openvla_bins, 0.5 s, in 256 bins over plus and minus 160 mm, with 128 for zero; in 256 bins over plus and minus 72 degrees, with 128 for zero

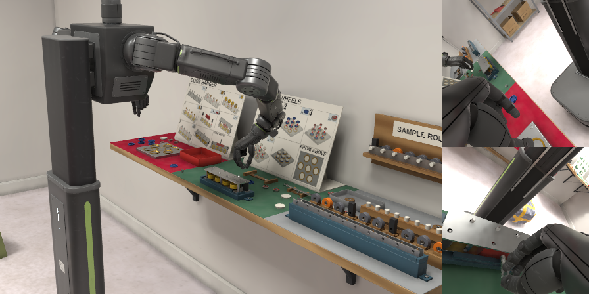R 80 64 1878, -1 96 27, -100 2 -9, 3, tips 13 30 104, 20 45 105, 5 46 105, -8 34 50, -18 34 45. L -346 -141 2233, -1 96 27, -47 -24 85, 18, tips 13 -18 104, 13 -61 106, 6 -37 62, -8 -34 55, -18 -33 50. Base. Camera 640, 1 -96 -27

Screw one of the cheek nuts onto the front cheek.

92 122 134 129 58 109 0 128 128 128 128 128 128 128 128 128 128 128 128 128 128 128 128 128 128 128 128 128 56 128 128 128 128 128 128 128 128 128 128 128 128 128 128 128 128 128 128
